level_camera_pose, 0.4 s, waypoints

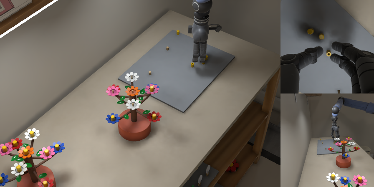R 213 1322 1539, 0 100 -3, -7 -3 -100, 17, tips 0 -20 177, 15 19 178, -15 18 178. Base. Camera 1390, -2 71 70, 100 3 0
R553831635500600497493497400017t500500500i500500500m500500500 B500500500

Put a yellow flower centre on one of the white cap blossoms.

R544831633500600497493497400017
